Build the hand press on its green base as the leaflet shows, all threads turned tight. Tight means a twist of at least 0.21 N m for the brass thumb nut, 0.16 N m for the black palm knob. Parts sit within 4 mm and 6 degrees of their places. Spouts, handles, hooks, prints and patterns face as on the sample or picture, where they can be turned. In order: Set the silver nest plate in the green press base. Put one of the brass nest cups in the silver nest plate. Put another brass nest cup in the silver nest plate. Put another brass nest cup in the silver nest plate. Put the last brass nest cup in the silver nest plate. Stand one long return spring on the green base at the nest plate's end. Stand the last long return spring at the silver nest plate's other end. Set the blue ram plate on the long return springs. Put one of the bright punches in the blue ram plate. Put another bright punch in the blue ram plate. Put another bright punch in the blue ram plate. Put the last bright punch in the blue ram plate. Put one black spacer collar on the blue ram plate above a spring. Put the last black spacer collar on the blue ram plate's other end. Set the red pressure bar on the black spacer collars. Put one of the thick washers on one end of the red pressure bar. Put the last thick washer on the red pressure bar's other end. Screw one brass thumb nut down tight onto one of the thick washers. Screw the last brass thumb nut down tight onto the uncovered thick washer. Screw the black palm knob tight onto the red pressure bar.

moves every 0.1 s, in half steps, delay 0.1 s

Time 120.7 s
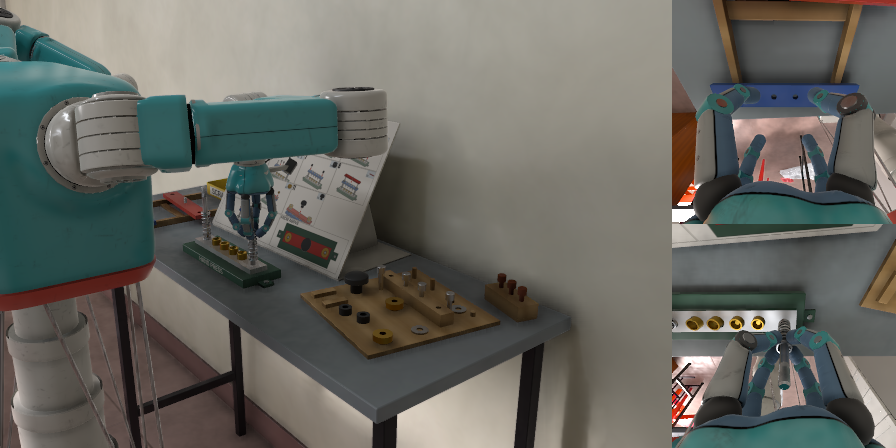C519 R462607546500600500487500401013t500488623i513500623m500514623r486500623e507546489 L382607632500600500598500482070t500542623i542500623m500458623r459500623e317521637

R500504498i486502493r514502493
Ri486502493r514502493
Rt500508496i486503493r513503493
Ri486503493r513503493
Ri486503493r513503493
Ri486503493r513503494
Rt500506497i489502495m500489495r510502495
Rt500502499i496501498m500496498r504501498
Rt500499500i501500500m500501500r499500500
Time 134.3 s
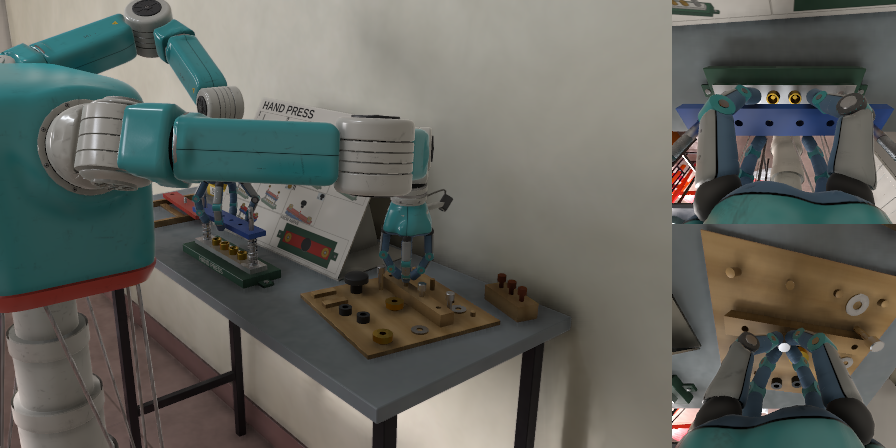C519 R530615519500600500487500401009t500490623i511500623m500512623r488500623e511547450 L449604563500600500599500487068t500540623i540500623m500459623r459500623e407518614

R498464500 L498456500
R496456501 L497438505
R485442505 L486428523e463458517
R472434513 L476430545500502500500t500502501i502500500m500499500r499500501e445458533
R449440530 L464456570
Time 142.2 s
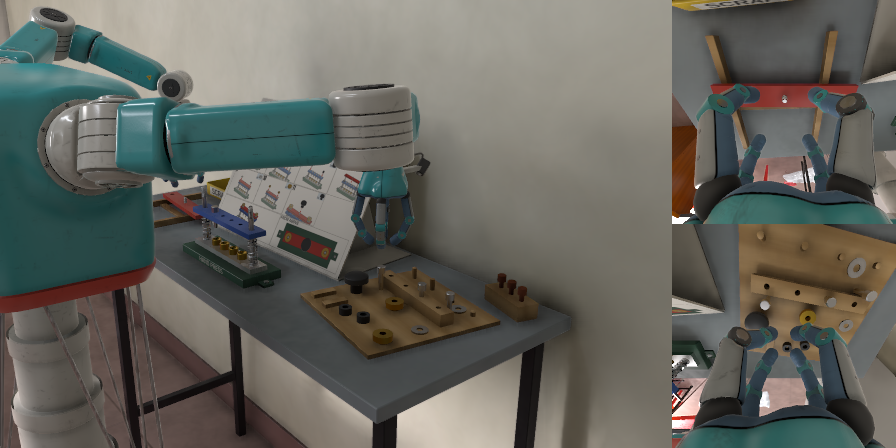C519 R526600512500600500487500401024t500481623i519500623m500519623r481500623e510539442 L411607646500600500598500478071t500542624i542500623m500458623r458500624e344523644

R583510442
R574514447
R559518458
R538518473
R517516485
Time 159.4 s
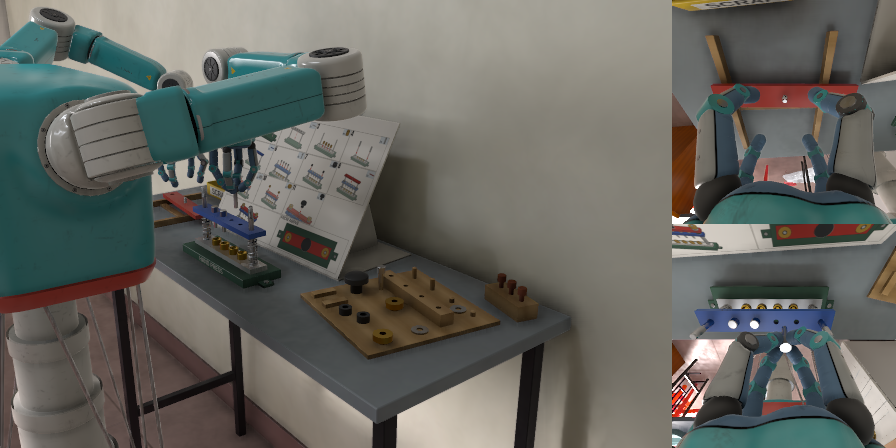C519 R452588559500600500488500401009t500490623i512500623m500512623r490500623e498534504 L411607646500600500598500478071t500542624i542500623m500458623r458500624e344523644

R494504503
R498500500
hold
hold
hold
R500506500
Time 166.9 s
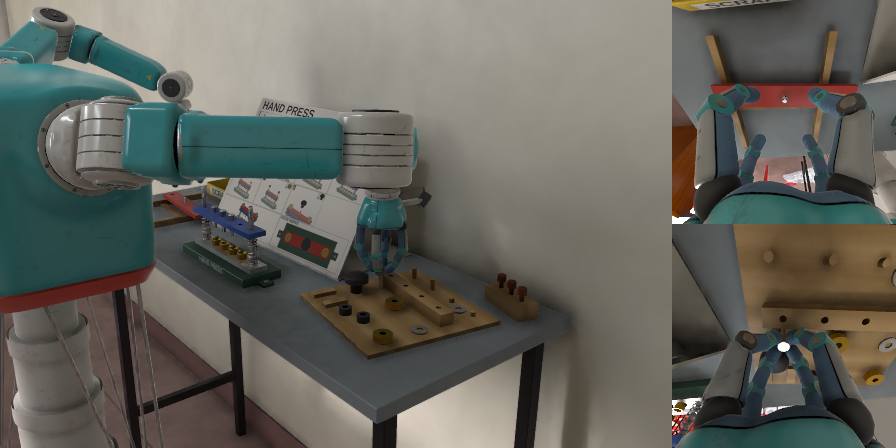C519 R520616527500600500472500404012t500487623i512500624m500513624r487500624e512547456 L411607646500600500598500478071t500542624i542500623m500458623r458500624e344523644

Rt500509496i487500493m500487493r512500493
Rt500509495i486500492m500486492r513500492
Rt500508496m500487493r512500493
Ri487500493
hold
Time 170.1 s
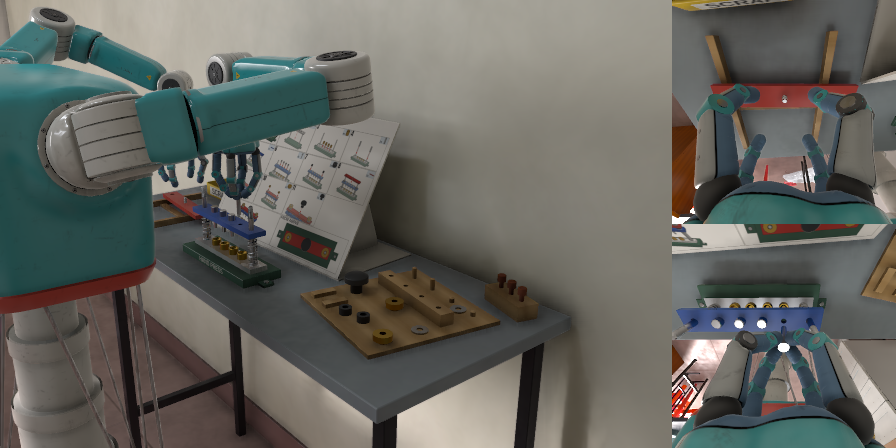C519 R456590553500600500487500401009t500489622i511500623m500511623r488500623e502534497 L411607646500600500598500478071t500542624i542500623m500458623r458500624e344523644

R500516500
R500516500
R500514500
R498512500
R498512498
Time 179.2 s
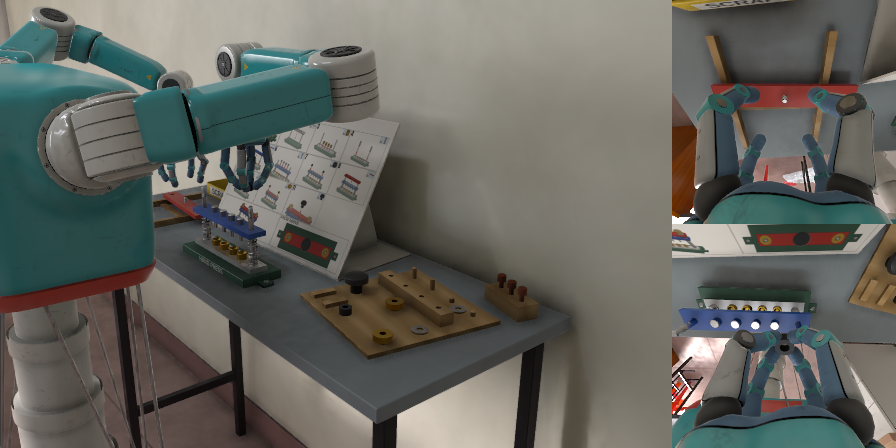C519 R457584556500600500490500400015t500487623i514500623m500515622r486500623e499531501 L411607646500600500598500478071t500542624i542500623m500458623r458500624e344523644

R434466569500502502500
R434470569500502502500
R434478569502502500500
R444502559502502500500
R459524542
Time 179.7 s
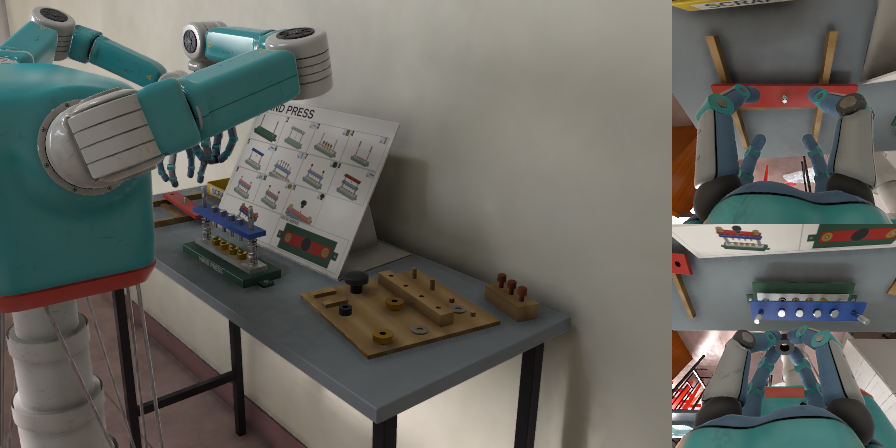C519 R439577576500600500488500401015t500487623i514500623m500515622r486500623e482527520 L411607646500600500598500478071t500542624i542500623m500458623r458500624e344523644

R478528522502502500500
R491522508
R498512500500500500500t500508496r511500495
hold
hold
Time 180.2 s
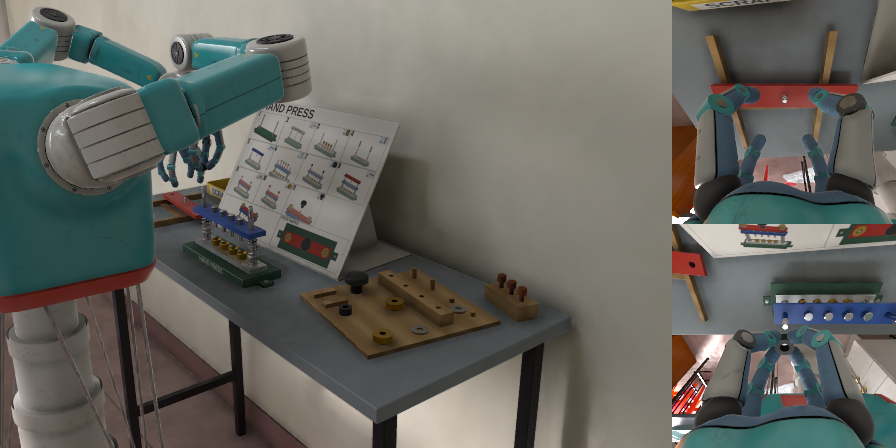C519 R435583581500600500487500401015t500487623i514500623m500515622r486500623e479530523 L411607646500600500598500478071t500542624i542500623m500458623r458500624e344523644

hold
hold
R498508498
R498518498
R500526498500500498500
R500530498
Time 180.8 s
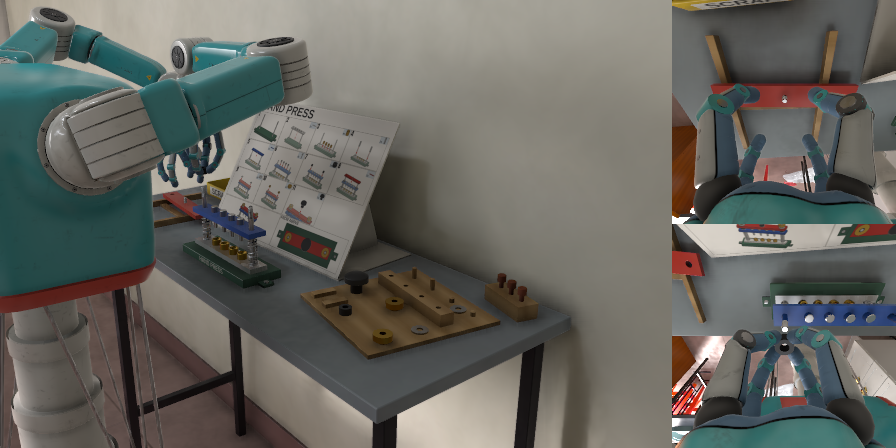C519 R435587581501600500487500401015t500487623i514500623m500515622r486500623e479532523 L411607646500600500598500478071t500542624i542500623m500458623r458500624e344523644

R500524498
R500514498
R500510498
R498510500
R498516500
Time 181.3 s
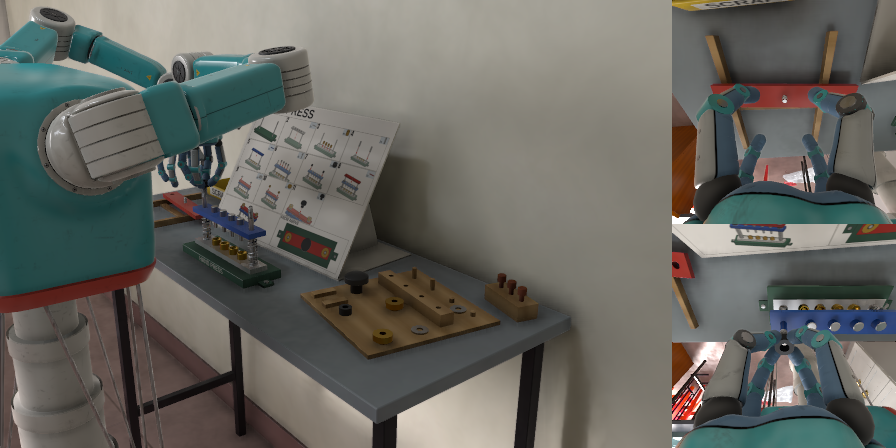C519 R435592581501600500487500401015t500487623i514500622m500515622r486500623e479535524 L411607646500600500598500478071t500542624i542500623m500458623r458500624e344523644

R498522498
R500524498
R500524500
R500522500
R498518498
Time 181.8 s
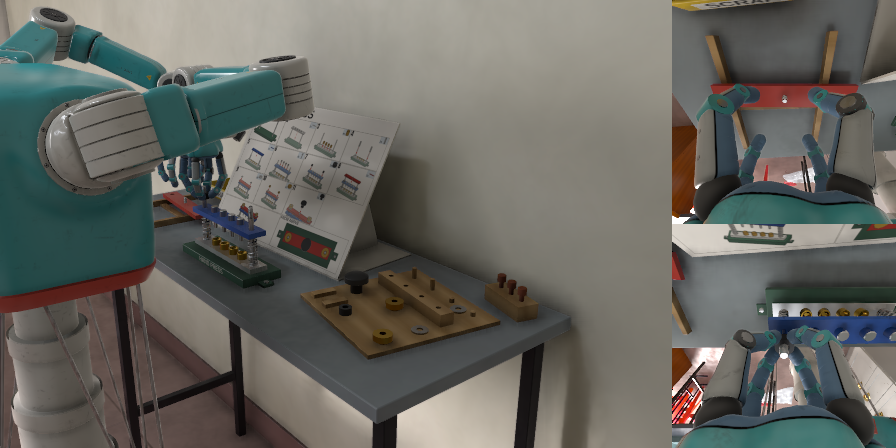C519 R435599581501600500487500401015t500487623i514500622m500515622r486500623e479539524 L411607646500600500598500478071t500542624i542500623m500458623r458500624e344523644

R498514498
R500510498
R500504498
hold
hold
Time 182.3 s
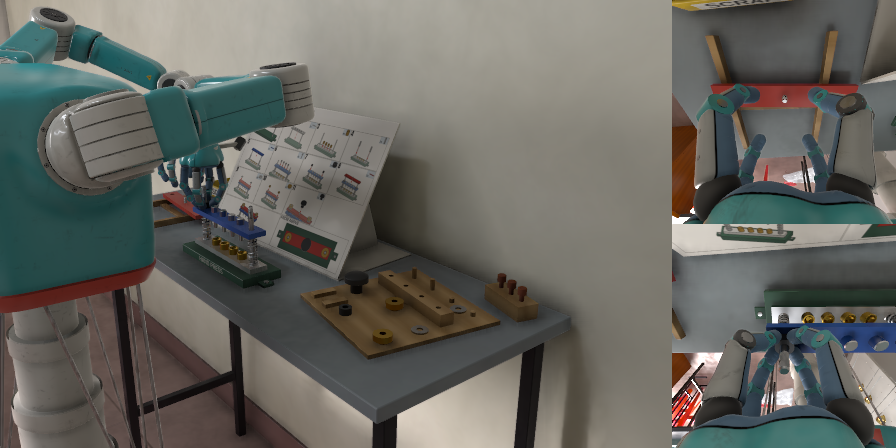C519 R435602581501600500487500401015t500486623i514500623m500515623r486500623e479540524 L411607646500600500598500478071t500542624i542500623m500458623r458500624e344523644

Rt500504498i494500497m500494497r506500498
Rt500499500i499500500m500499500r501500500
Rt500498500i501500500m500501500r498500500
Rt500497500i503500500m500503500r497500500
Rt500497500i504500500m500504500r496500500
Rt500496500m500504500r496500500
R498498500m500502500r495500500
Ri502500500
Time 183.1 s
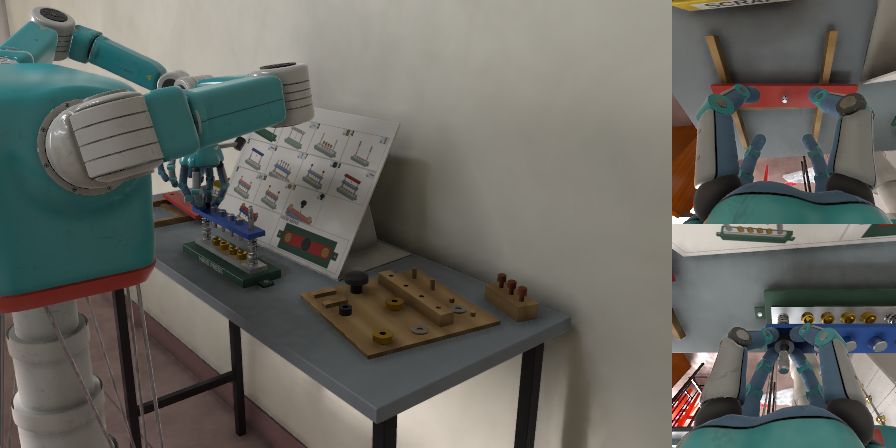C519 R435602581501600500487500401025t500481623i519500623m500520623r481500623e479540524 L411607646500600500598500478071t500542624i542500623m500458623r458500624e344523644

hold
Rr499500500
R500494498
R500484498
R500466498t500499500
R500448498
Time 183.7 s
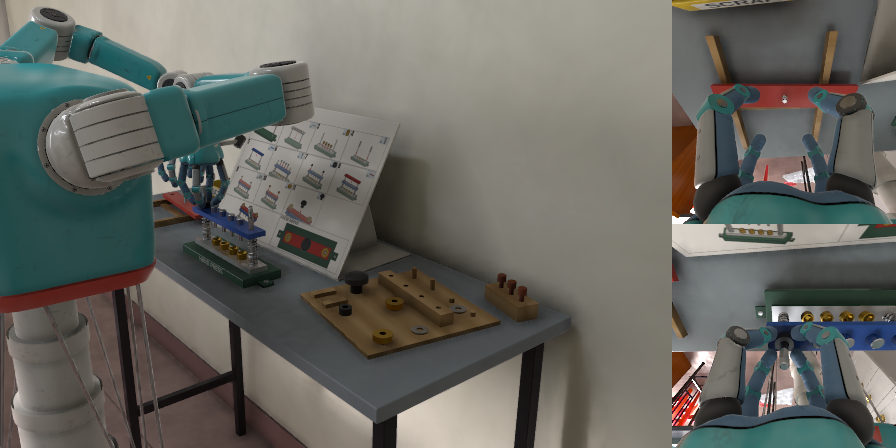C519 R435597581501600500487500401026t500480623i520500623m500520623r479500623e480538524 L411607646500600500598500478071t500542624i542500623m500458623r458500624e344523644

R508436488i501500500m500501500
R523426471502502500500t500499500
R540440452502504500500t500498500i502500500m500502500r498500500
R557470436500506500500
R564496427498506500500
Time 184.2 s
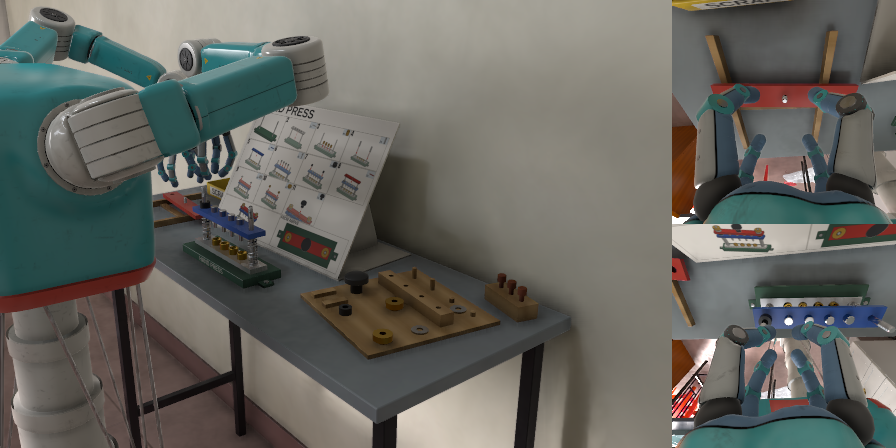C519 R446584569501600501484501401030t500478623i521500623m500521623r478500623e489530514 L411607646500600500598500478071t500542624i542500623m500458623r458500624e344523644

R567508424498506500500
R567512424500506500500
R566512427500506500500
R566512427498506500500
R566514427498506500500
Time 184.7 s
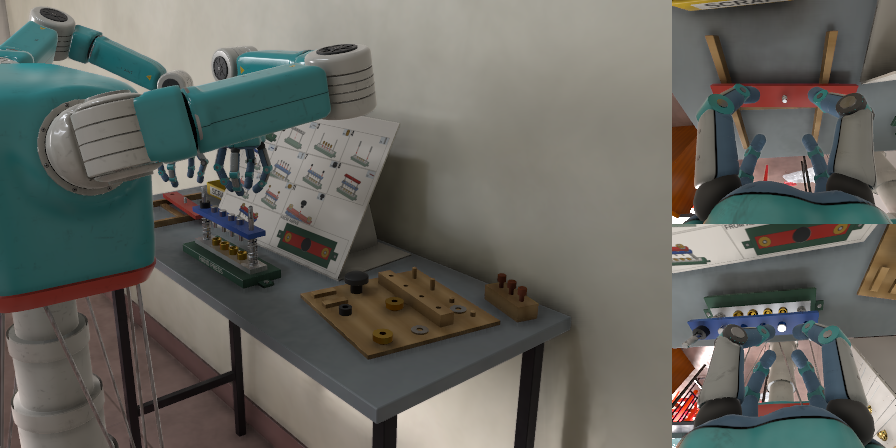C519 R464588548500600500478500402030t500478623i522500623m500522623r477500623e505532491 L411607646500600500598500478071t500542624i542500623m500458623r458500624e344523644

R566514427500506500500
R565512425500506500500
R565512425500504500500
R566512427500504498500e512498400
R568512426498506498500e504494402
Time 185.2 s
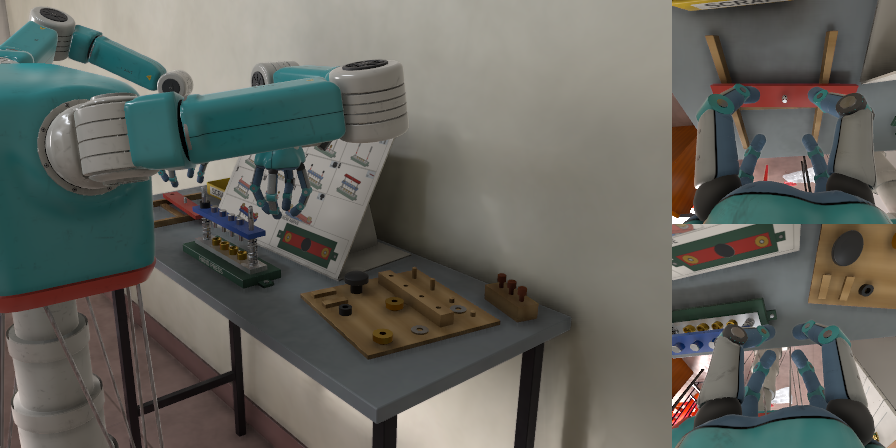C519 R483592527501600501473501404030t500478623i522500623m500522623r477500623e511534463 L411607646500600500598500478071t500542624i542500623m500458623r458500624e344523644

R568512426498506500500
R566514427500506500500
R564518429500506500500
R557530434500506500500
R547548446
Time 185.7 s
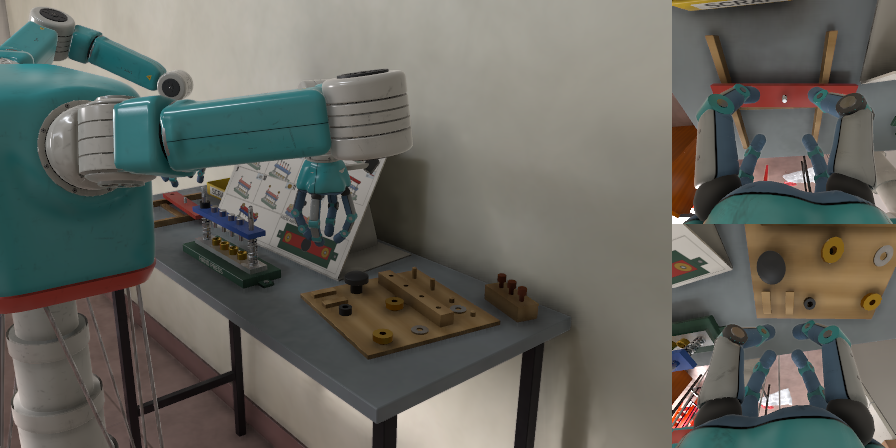C519 R500600508500600500468500405030t500478623i522500623m500522623r477500623e508535438 L411606646500600500598500478071t500542624i542500623m500458623r458500624e344523644

R534560463500502500500
R519564480
R508554490500502498500
R502536498
R498520500500500500500
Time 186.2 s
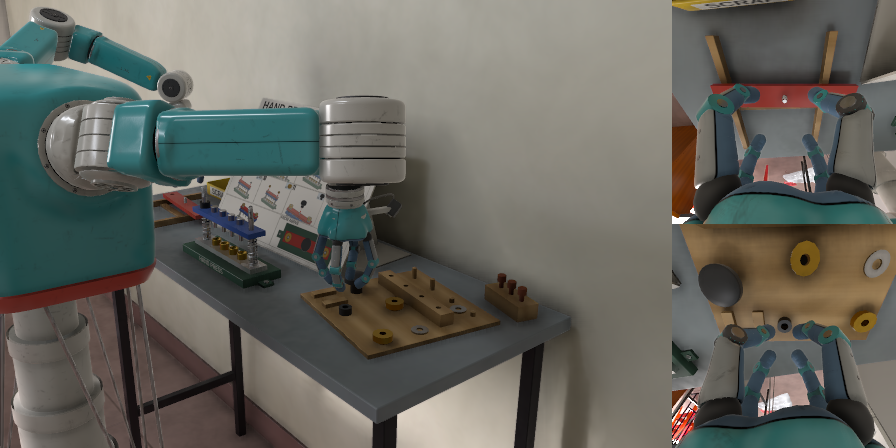C519 R504614504500600500467500406030t500478623i522500623m500522623r477500623e507541434 L411607646500600500598500478071t500542624i542500623m500458623r458500624e344524644

hold
hold
hold
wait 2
R500508498
R500522498e503504504
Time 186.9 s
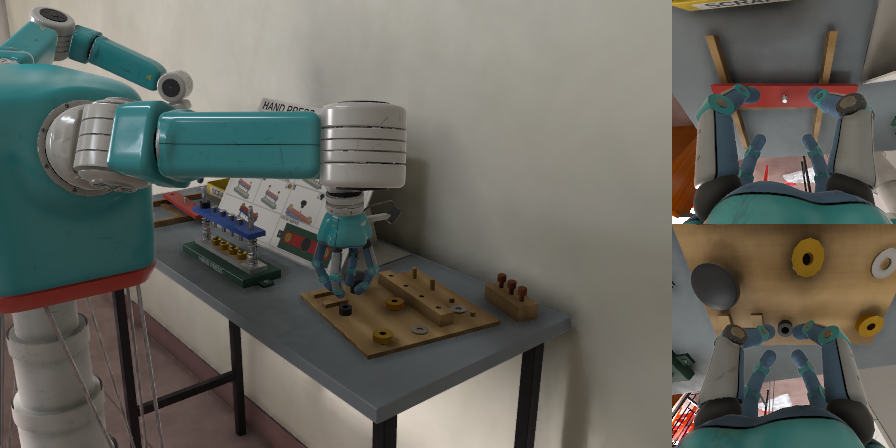C519 R504615504500600500467500406030t500478623i522500623m500522623r477500623e507542434 L411607646500600500598500478071t500542624i542500623m500458623r458500624e344523644

R500528498
R500528498
R498526498
R498518498
R500508498
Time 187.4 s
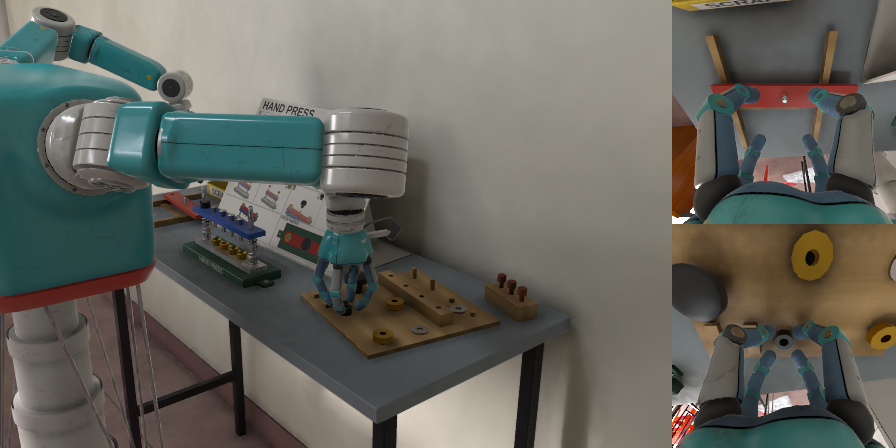C519 R504623504500600500467500406030t500478623i522500623m500522623r477500623e508545435 L411607646500600500598500478071t500542624i542500623m500458623r458500624e344523644

hold
hold
Rt500504500i496500500m500497500r503500500
Rt500511500i489500500m500489500r511500500
hold
Rt500502499i496500499m500496499r503500499
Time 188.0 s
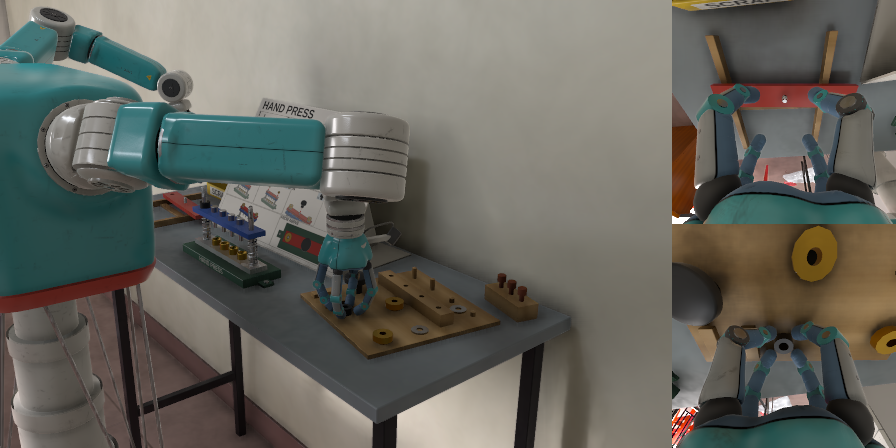C519 R504623504500600500467500406019t500484623i517500623m500517623r482500623e508545435 L411607646500600500598500478071t500542624i542500623m500458623r458500624e344523644

Rt500505497i492500496m500492496r507500496
Rt500508495i488500493m500487493r512500494
hold
Rr511500495
hold
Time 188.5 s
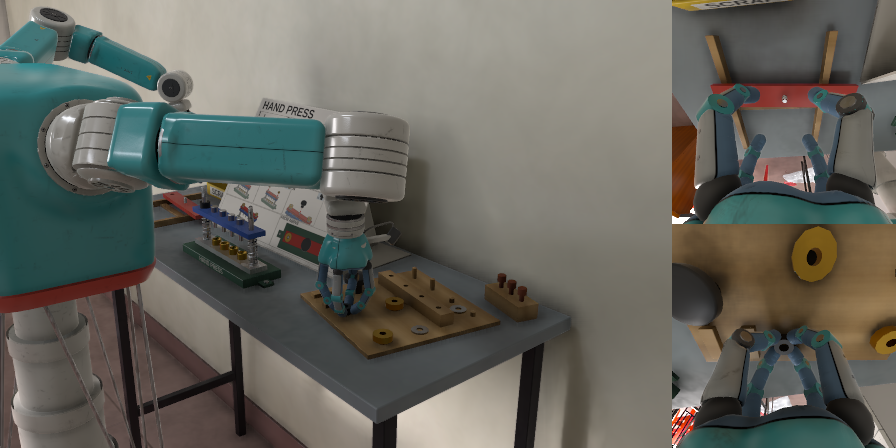C519 R504623504500600500467500406015t500486622i514500622m500514623r485500622e508545435 L411607646500600500598500478071t500542624i542500623m500458623r458500624e344523644

hold
R498488500
R498476500
R493460505
R482450514500498500500
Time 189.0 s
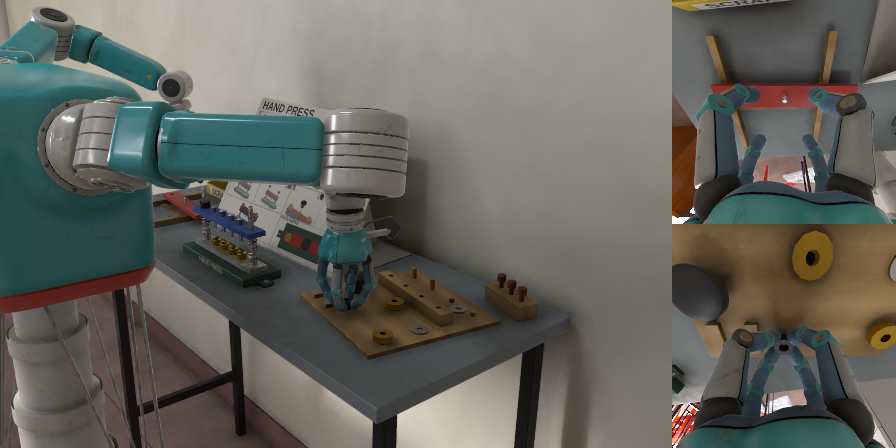C519 R503617505500600500467500406015t500486622i514500622m500514623r485500622e508543435 L411607646500600500598500478071t500542624i542500623m500458623r458500624e344523644

R465442531500496500500
R450440546500494500500
R441442556500492500500
R438444559500490500500
R436444561500490500500e509482580
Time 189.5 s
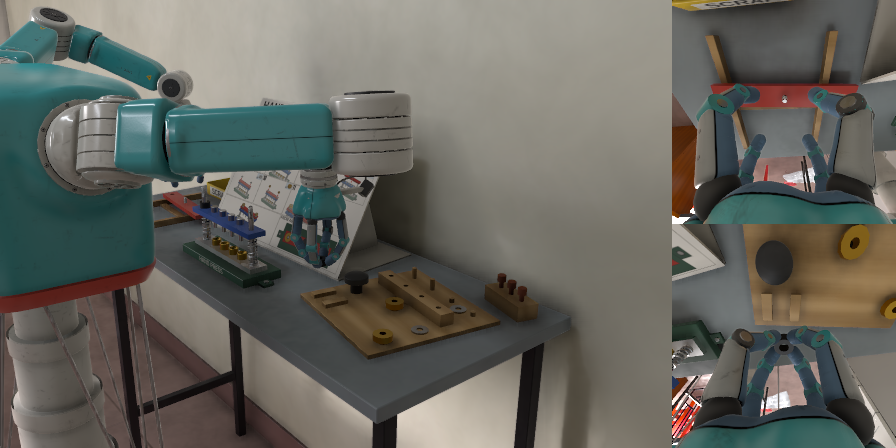C519 R489602519500600500474500403015t500486622i514500622m500514623r485500622e511539448 L411607646500600500598500478071t500542624i542500623m500458623r458500624e344523644

R436444561500492500500e504476585
R436446559500492500500
R436446559500490500500
R438444560500490502500
R438448559500492502500
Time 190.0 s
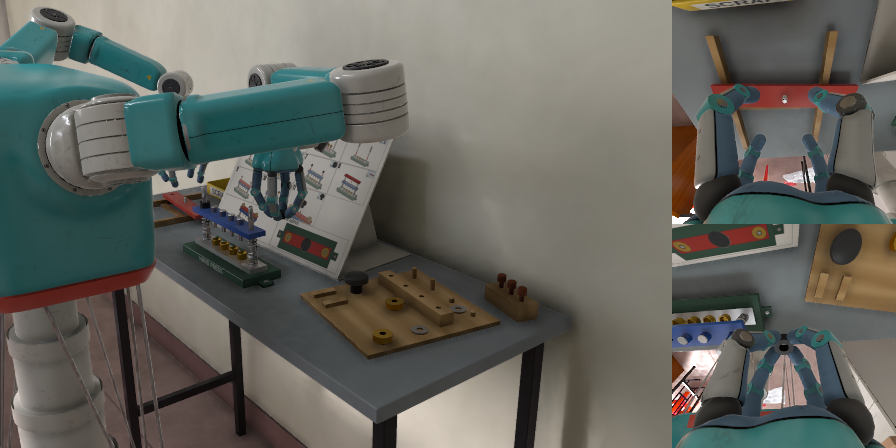C519 R473589535500600500482500402015t500486622i514500622m500514623r485500622e510533472 L411607646500600500598500478071t500542624i542500623m500458623r458500624e344523644

R443456553500492500500
R452468546500494500500
R467486529500496500500
R483500515
R493504505502498500500
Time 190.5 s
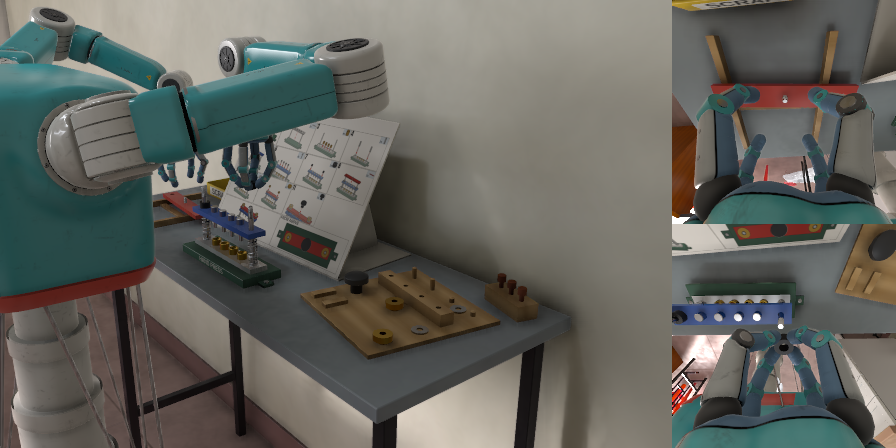C519 R463583545500600500486500401015t500486622i514500622m500514623r485500622e506530487 L411607646500600500598500478071t500542624i542500623m500458623r458500624e344523644

hold
hold
hold
hold
R498508500
R498518498
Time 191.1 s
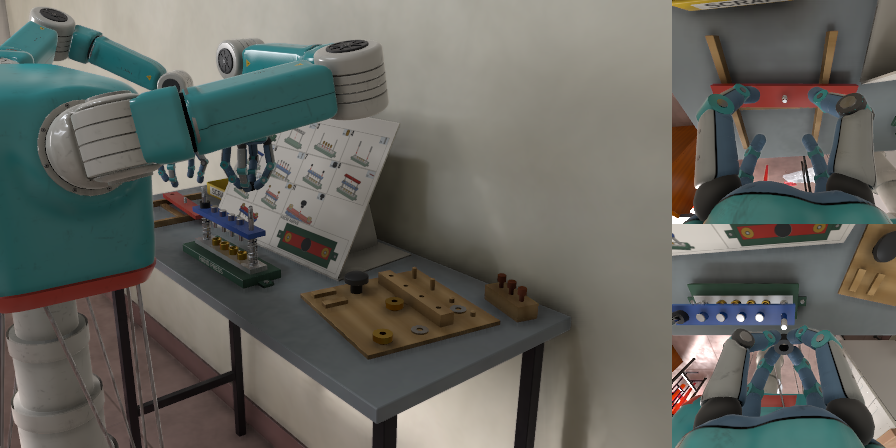C519 R462585546500600500487500401015t500486622i514500622m500514623r485500622e506531488 L411607646500600500598500478071t500542624i542500623m500458623r458500624e344523644

R498526498
R500530500500500500500
R500524500
R500514498
R498510498i489499495m500488494r510499495
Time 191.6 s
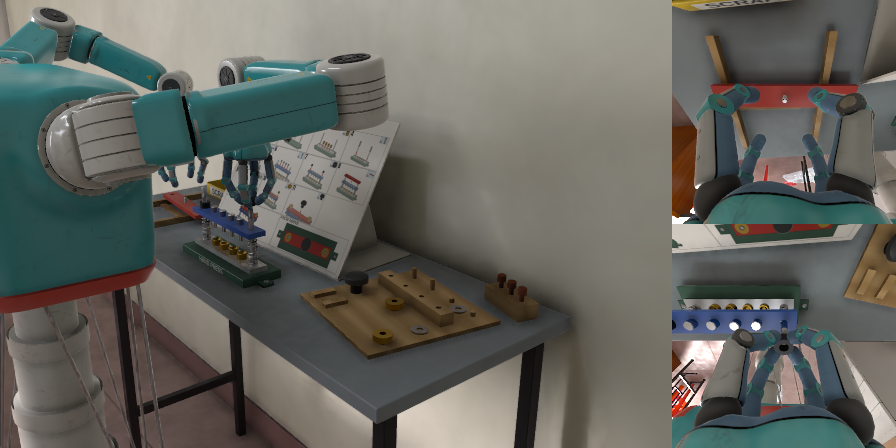C519 R462591545500600500487500401015t500486622i514500622m500514623r485500622e506535488 L411607646500600500598500478071t500542624i542500623m500458623r458500624e344523644

R498510498i490499495r510499495
R500516500i490499495r511499495
R500522500i489499495r510499495
R498524498i489499495r510499495
R498524498i489499495r510499495
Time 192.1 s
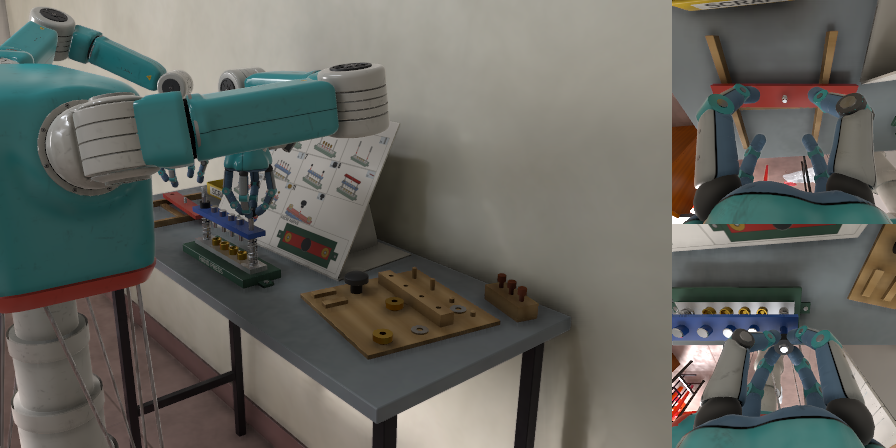C519 R462597546500600500487500401015t500486622i514500623m500514623r485500622e507538488 L411607646500600500598500478071t500542624i542500623m500458623r458500624e344523644

R498522498i489499495r510499495
R500520500i489499495r510499495
R500514500i489499495r510499495
R500510498i489498494m500488493r510498494
Ri489498494r510498494
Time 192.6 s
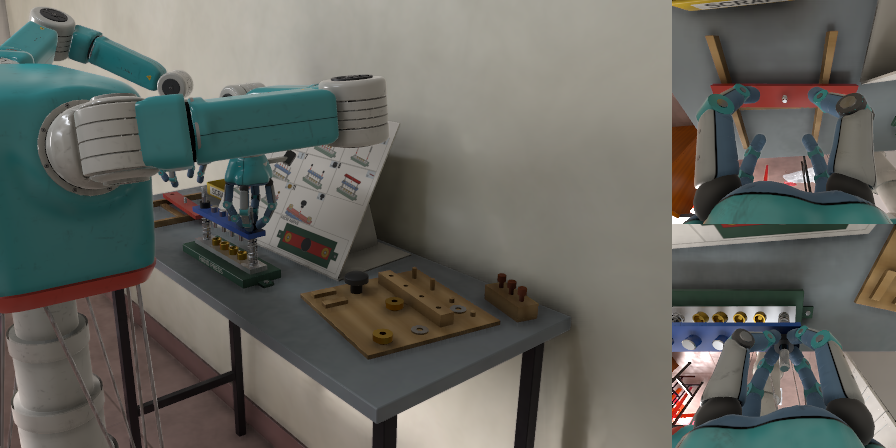C519 R462602545500600500487500401015t500486622i514500622m500514622r485500622e507541489 L411607646500600500598500478071t500542624i542500623m500458623r458500624e344523644

Ri489498495r510498495
Ri490498495m500488494r510498495
Ri490498495r510498495
Ri490498494r510498495
R498498500i490498494r510498495
Rt500506498i492499497m500491496r508499497
Rt500502499i497500499m500497499r503500499
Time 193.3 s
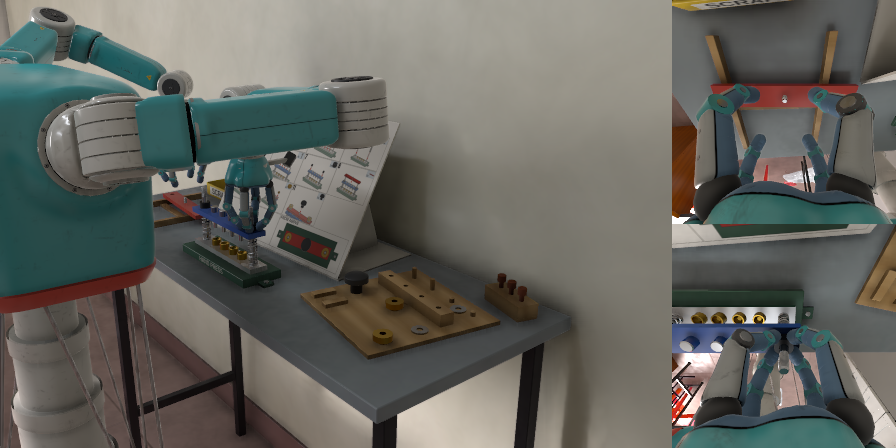C519 R462602546500600500487500401016t500486623i514500623m500515622r485500622e507541489 L411607646500600500598500478071t500542624i542500623m500458623r458500624e344523644

Rt500499500i501500500m500501500r499500500
Rt500498500i502500500m500502500r498500500
Rt500497500i503500500m500503500r497500500
Rt500497500i503500500r497500500
Rm500502500
Rr500500499
Rr501500500
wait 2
L500504498
L500514498
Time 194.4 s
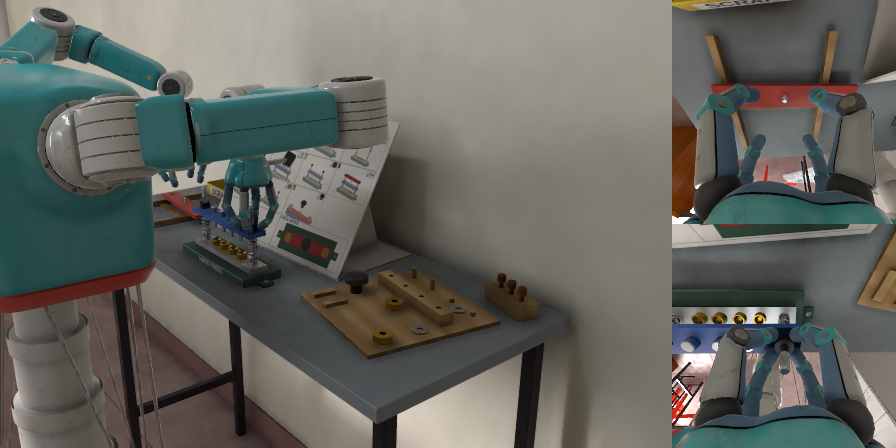C519 R462602546500600500487500401023t500482623i518500622m500518622r482500622e507541489 L411607646500600500598500478071t500542624i542500623m500458623r458500624e344524644

L498528500
L498540500
L500540500
L500534500
L500526500
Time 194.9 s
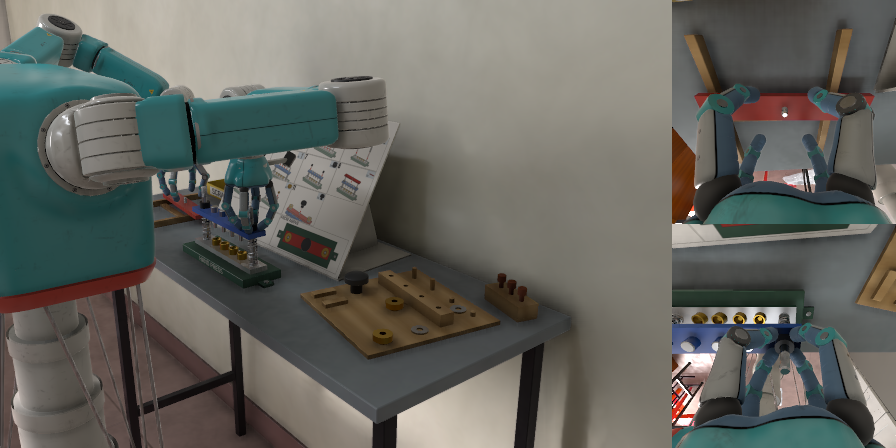C519 R462602546500600500487500401023t500482623i518500622m500518622r482500622e507541489 L411618646500600500598500478071t500542624i542500623m500458623r458500624e347528646

L498522498
L498516498
L498512498
L500506500
L500500500
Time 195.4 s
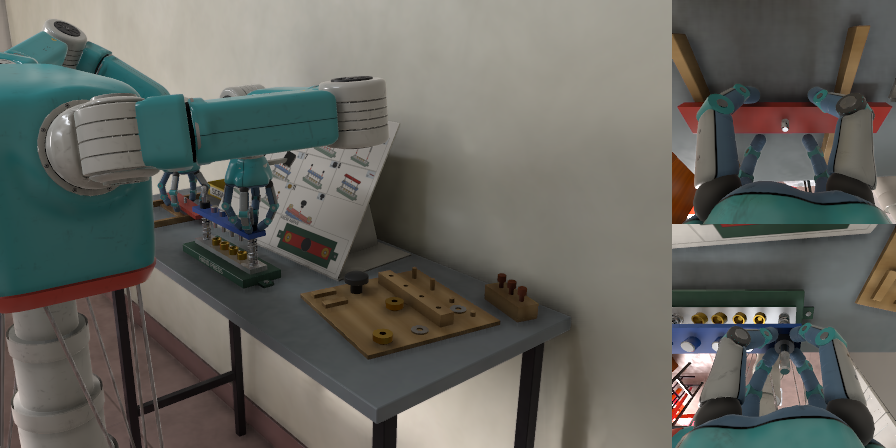C519 R462602546500600500487500401023t500482623i518500622m500518622r482500622e507541489 L411622646500600500598500478071t500542624i542500623m500458623r458500624e349531646

hold
Lt500495500i496500500m500504500r504500500
Lt500488500i488500500m500512500r512500500
Lt500488500i488500500m500512500r512500500
Lt500494499i494500499m500506499r506500499
Lt500492498i490500497m500510497r511500497
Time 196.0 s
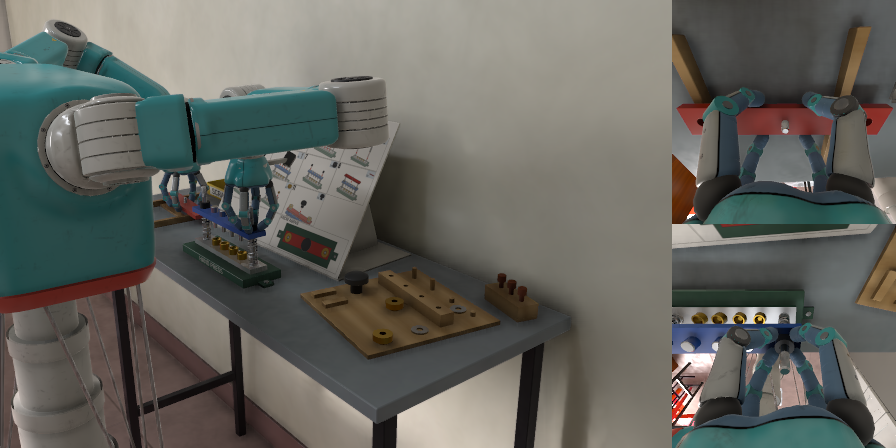C519 R462602546500600500487500401023t500482623i518500622m500518622r482500622e507541489 L411622646500600500598500478052t500532623i533500623m500468623r468500623e349531646

Lt500483493i477500491m500523491r524500490
Lt500475489i466500484m500534483r534500483
Lt500476489
Li469500485
Lm500531485
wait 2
R500486498 L498484498
R500472498 L499470496
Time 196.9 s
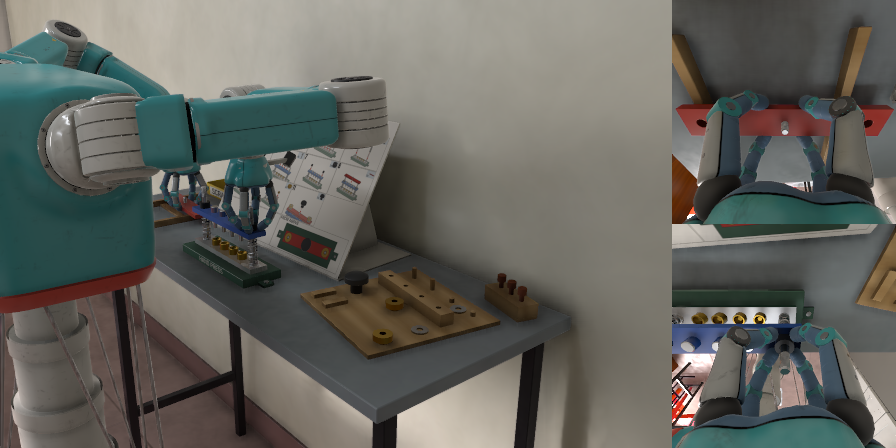C519 R462602546500600500487500401023t500482623i518500622m500518622r482500622e507541489 L411622646500600500598500478048t500531622i531500622m500469622r469500622e348530646

R499452496t500499500i502500500m500501500r499500500 L507456482
R504440491t500495500i505500500m500505500r495500500 L514446465
R531454472500496500500t500494501i507500501m500506501r493500501e512468457 L526442442500498500500e521468492
R560480450500494500500 L536444422
R577506435500492500500 L540448411502498502500
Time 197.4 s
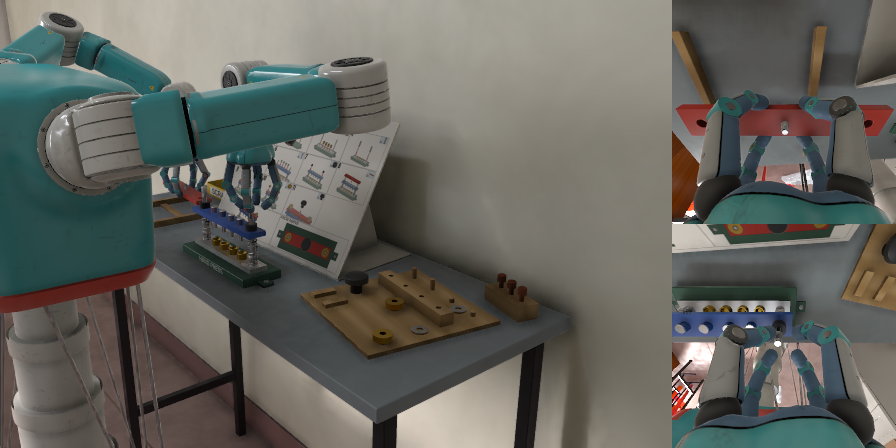C519 R469591540500600500489500401033t500476623i524500623m500523623r477500623e509534479 L417608634500600500598500479048t500531622i531500622m500469622r469500622e351523644

R581520432500492500500t500498500m500502500 L540452409500496500500
R579524434500492500500r499500500 L540454409500496500500
R579522434500490500500 L542452409
R581524434500490498500 L542452411500498500500e565470476
R581524434500492498500 L540454411e566468471
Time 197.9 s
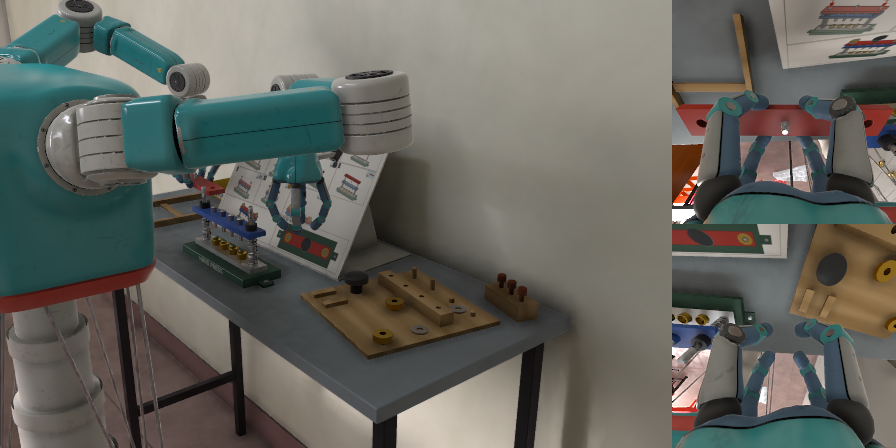C519 R492598521500600500498500400037t500475623i525500623m500525623r475500623e511537451 L428596609500600500598500482048t500531622i531500622m500469622r469500622e367516640

R579522434500492500500 L538454411500498500500e565470467
R579522434500492500500 L540452411500496500500e566472461
R579524434500490500500 L542452409e565472457
R579524434500490498500 L542452409500498500500e566474451
R579524434500492498500 L540454411500496500500e561474448
